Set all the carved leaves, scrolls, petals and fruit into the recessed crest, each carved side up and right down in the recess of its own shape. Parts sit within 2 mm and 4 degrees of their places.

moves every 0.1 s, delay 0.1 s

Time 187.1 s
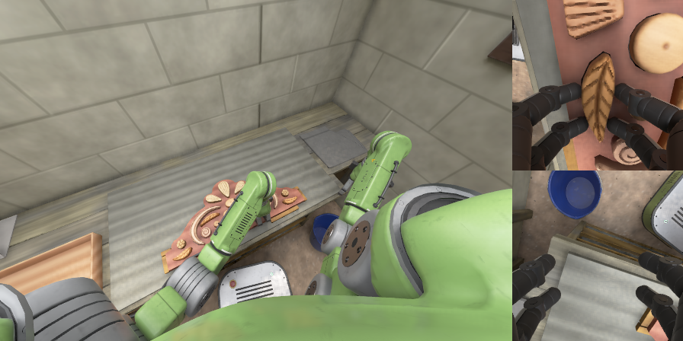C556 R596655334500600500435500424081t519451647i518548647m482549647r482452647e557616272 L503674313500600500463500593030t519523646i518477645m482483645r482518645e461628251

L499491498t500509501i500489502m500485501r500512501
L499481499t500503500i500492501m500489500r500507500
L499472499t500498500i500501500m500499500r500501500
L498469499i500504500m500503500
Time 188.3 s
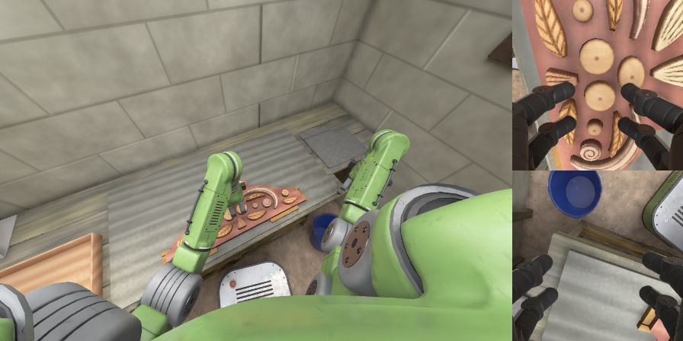C556 R596655336500600500435500424083t519451647i518550647m482550646r482451647e557616274 L473656317501600500463500593042t519529647i518471647m482471646r482529646e452617246

R498500503 L436500507
R498500503 L437500507
R497499503 L436500507e491500509
R497499502 L436500505
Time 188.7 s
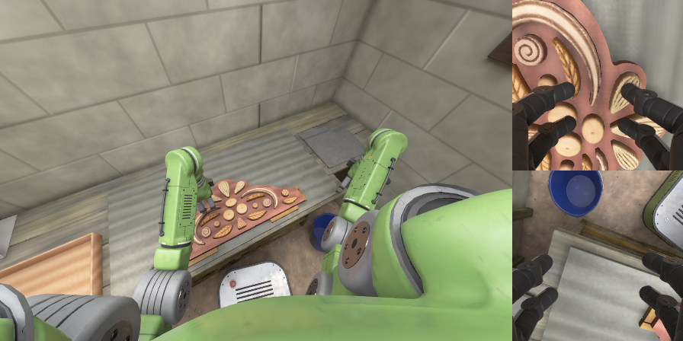C556 R595656337500600500435500424083t519451647i518550647m482550646r482451647e557616275 L445656321501600500463500593042t519529647i518471647m482471646r482529646e448616248

R498499502 L436500502
R499499502 L437499499
R498500502 L442499495
R498500502 L450500493
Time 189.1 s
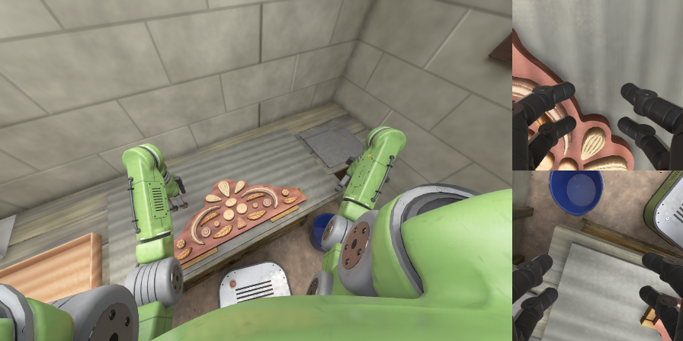C556 R594655339500600500435500424083t519451647i518550647m482550646r482451647e558616275 L418655321501600500463500593042t519529647i518471647m482471646r482529646e442614252

R499499501 L461500493
L471499494
R500499500 L481499495
L489500497
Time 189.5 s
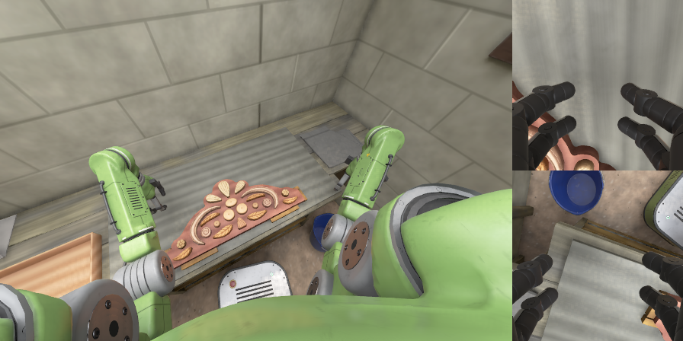C556 R594655340500600500435500424083t519451647i518550647m482550646r482451647e558616276 L402655319501600500463500593042t519529647i518471647m482471646r482529646e438613253

L495500498
hold
hold
hold
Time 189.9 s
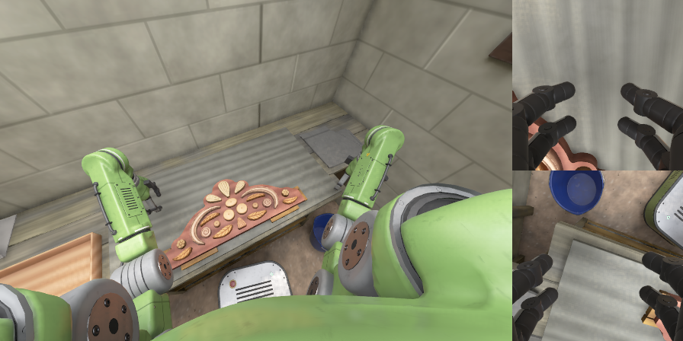C556 R594655340500600500435500424083t519451647i518550647m482550646r482451647e558616276 L400655318500600500463500593042t519529647i518471647m482471646r482529646e438613253

Lt500506500i500494500m500494500r500506500
Lt500511500i500489500m500489500r500511500
hold
hold
hold
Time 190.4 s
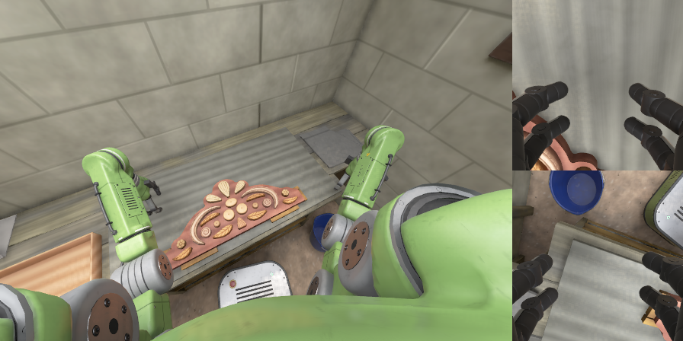C556 R594655340500600500435500424083t519451647i518550647m482550646r482451647e558616276 L400655318500600500463500593061t519539647i518462647m482462646r482538646e438613253

hold
hold
hold
hold
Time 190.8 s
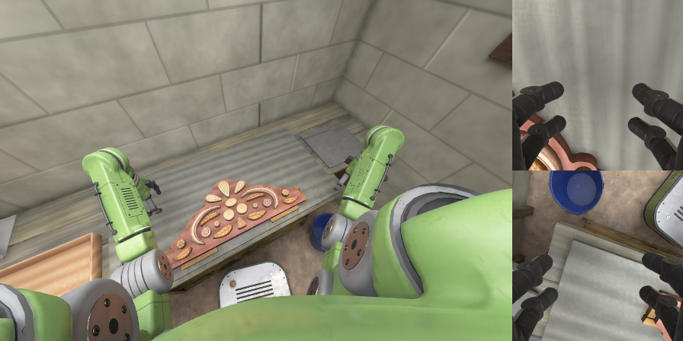C556 R594655340500600500435500424083t519451647i518550647m482550646r482451647e558616276 L400655318500600500463500593063t519540647i518460647m482460646r482539646e438613253

hold
hold
hold
hold
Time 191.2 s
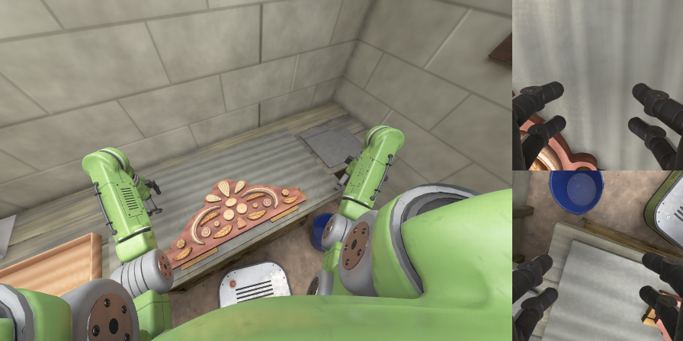C556 R594655340500600500435500424083t519451647i518550647m482550646r482451647e558616276 L400655318500600500463500593063t519540647i518460647m482460646r482539646e438613253

done
